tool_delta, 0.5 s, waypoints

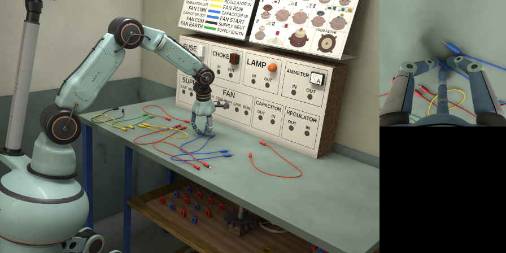R 101 611 1671, 11 98 17, -50 20 -84, 19, tips 0 -17 146, 15 9 147, -16 9 147. Base. Camera 630, 2 34 94, 100 -7 0

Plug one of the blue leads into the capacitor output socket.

R499498505500500500501t500499500i500500500m500500500
